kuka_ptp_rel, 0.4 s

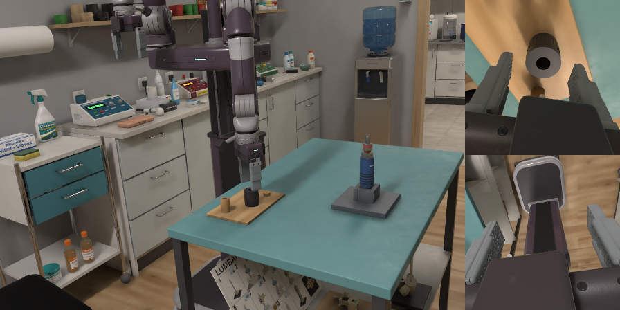R joints -23 5 14 119 0 42 23, 344 -66 444, 0 0 -100, 0 -100 0, 94. L joints 31 67 29 73 -1 12 115, 392 391 79, -1 0 -100, 58 81 0, 64. Torso joints 976. Base. Camera 1405 1013 537, -79 -53 -30, -53 84 -7

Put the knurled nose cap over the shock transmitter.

R: PTP_REL {A1 -0.02, A2 0.06, A3 -0.01, A4 -0.07, A5 -0.01, A6 0.03, A7 0.03}
L: PTP_REL {A1 0.00, A2 3.31, A3 -0.64, A4 -2.79, A5 0.06, A6 0.13, A7 -0.06}
